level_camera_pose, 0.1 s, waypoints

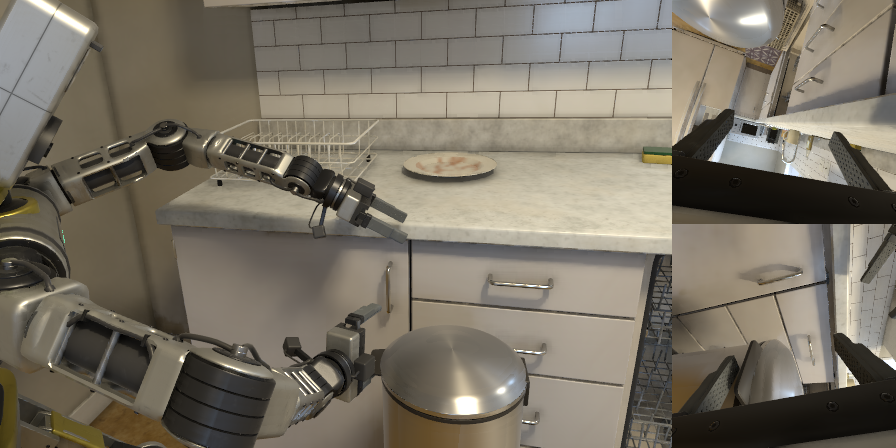R 35 536 807, 50 17 85, 8 -99 15, 110. L 102 378 955, 86 49 -12, 12 4 99, 110. Camera 1322, -2 36 93, 100 5 0
R509634452550517585508401515110 L526595489586549488512504599110

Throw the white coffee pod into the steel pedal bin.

R492631442550518585509402515110
